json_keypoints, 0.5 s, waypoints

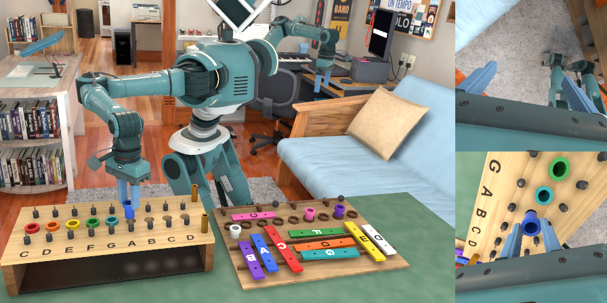R 132 -621 166, 0 0 -100, -100 6 0, 31. L 283 387 294, 0 0 -100, 0 -100 0, 110. Base. Camera 755 -1245 704, -44 80 -41, 86 51 6
{"right": {"points": [131.6, -620.6, 285.9, 157.5, -622.3, 165.9, 106.3, -619.4, 165.8]}, "left": {"points": [282.5, 386.7, 414.0, 282.6, 321.7, 294.0, 282.6, 451.7, 294.0]}, "base": [0.0, 0.0, 0.000]}

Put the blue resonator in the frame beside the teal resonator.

{"right": {"points": [132.7, -618.6, 274.2, 155.6, -620.1, 154.3, 110.4, -617.6, 154.2]}, "left": {"points": [282.5, 386.7, 414.0, 282.5, 321.7, 294.0, 282.6, 451.7, 294.0]}, "base": [-0.1, 0.0, 0.000]}
